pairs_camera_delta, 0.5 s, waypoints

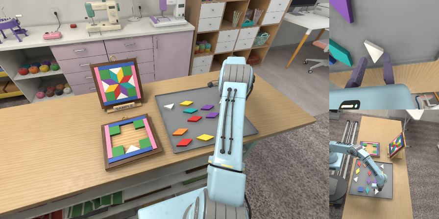R 347 -85 940, 0 70 71, -30 -68 67, 40. Base. Head -17 45. Camera 1506, 0 -71 -71

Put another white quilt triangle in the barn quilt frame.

position x=+0 y=+12 z=+11 | base forward=+0 left=+0 turn_left=+0.0
